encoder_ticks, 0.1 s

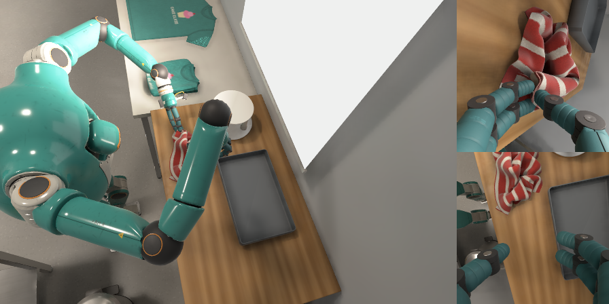R joints 97 59 -53 94 106 -104 69, 461 -157 308, 2 14 -99, 99 -13 0, 52, tips 0 -35 145, 12 34 147, -12 33 146. L joints 40 68 -49 116 -76 35 -46, 405 112 47, 18 -80 -57, 14 -56 82, 0, tips 0 10 146, 12 -7 148, -12 -4 146. Torso joints 481. Base. Camera 334 -547 1059, 21 44 -87, 96 -25 11
3151,2724,1448,3119,3249,861,2828,52,0,-35,145,12,34,147,-12,33,146,2500,2824,1491,3363,1181,2450,1523,0,0,10,146,12,-7,148,-12,-4,146,481,0,0,2048

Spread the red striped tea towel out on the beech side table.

3151,2724,1448,3120,3249,861,2828,52,0,-35,145,12,35,146,-12,34,146,2509,2856,1514,3389,1205,2464,1540,0,0,-21,127,12,21,133,-12,18,134,481,0,0,2048
